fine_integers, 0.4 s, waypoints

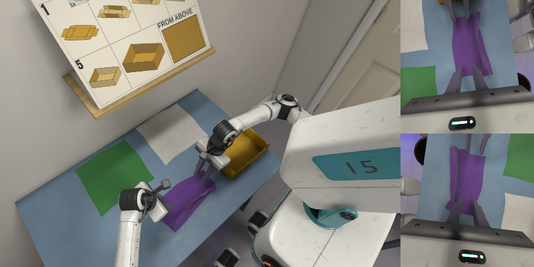R 427 40 72, 6 35 -94, 99 -10 3, 30. L 444 208 73, -1 -35 -94, -99 10 -3, 30. Base. Camera 183 332 969, 36 -41 -84, -73 -69 2
42703,4035,7153,-21385,-19493,-4171,3026,44437,20806,7332,19240,-21355,3794,3012,0,0,0

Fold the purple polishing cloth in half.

43667,3904,6956,-21389,-19389,-3689,3027,45423,20563,7008,19318,-21221,3348,3012,-17,1,0
